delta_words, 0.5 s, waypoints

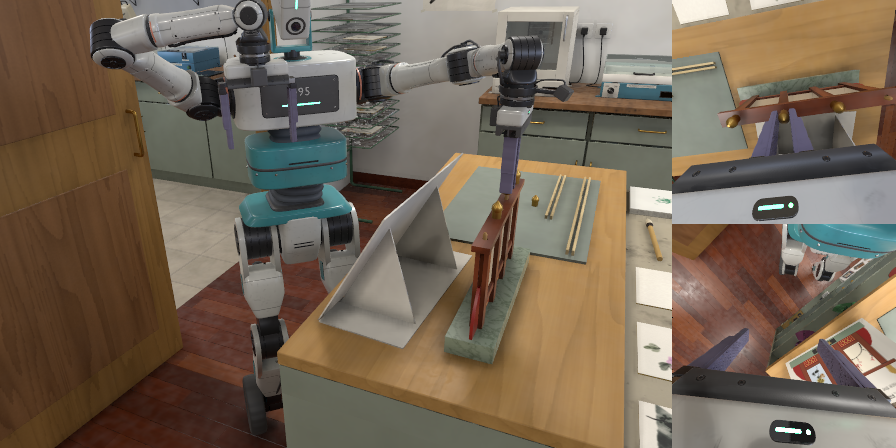R -173 335 1178, 0 100 0, 96 0 28, 128. L 338 410 1052, 0 100 0, -44 0 -90, 20. Base. Camera 663, -1 42 91, 100 3 0

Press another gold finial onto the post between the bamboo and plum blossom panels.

R right 0 L down 8 tipaway 0 close 20 B500500500
